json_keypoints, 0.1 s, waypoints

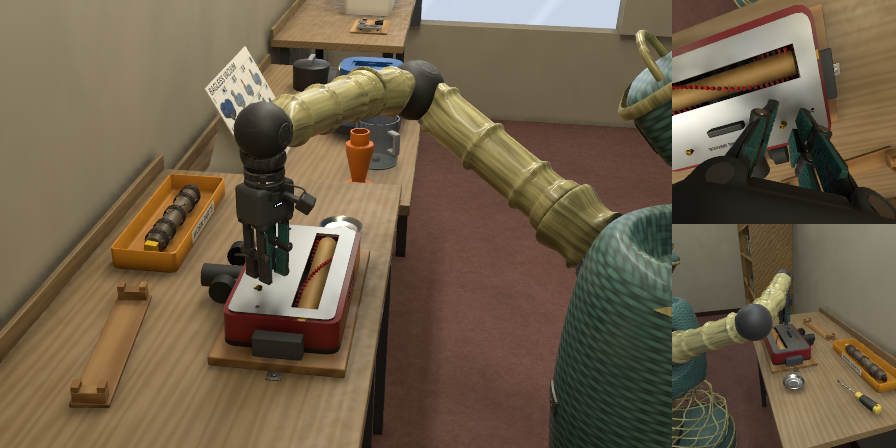R 661 -104 86, -1 0 -100, 57 82 -1, 26. Camera 432 1051 744, 9 -89 -44, -99 -11 2
{"arm": {"points": [662.0, -103.7, 206.2, 647.9, -122.9, 86.4, 673.8, -85.2, 86.0]}}

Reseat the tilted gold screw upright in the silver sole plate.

{"arm": {"points": [661.9, -101.0, 205.1, 648.0, -119.7, 85.2, 673.8, -82.0, 85.0]}}
